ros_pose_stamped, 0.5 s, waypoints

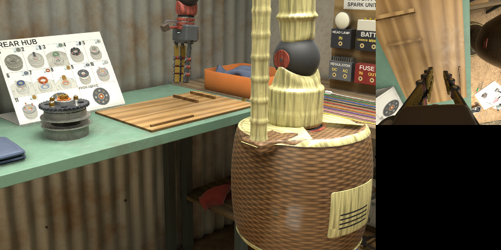R 515 54 969, -4 11 -99, -100 3 4, 28. Base. Camera -975 1071 1306, 79 -55 -27, -57 -82 -1
pose: {position: {x: 0.5152, y: 0.0541, z: 0.9689}, orientation: {x: -0.695, y: 0.717, z: 0.054, w: 0.026}}
gripper: {position: 0.0278}
base: {forward: 0.0000, left: 0.0000, turn_left: 0.000}

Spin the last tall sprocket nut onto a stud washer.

pose: {position: {x: 0.5095, y: -0.1367, z: 0.9684}, orientation: {x: -0.682, y: 0.731, z: 0.018, w: 0.006}}
gripper: {position: 0.0287}
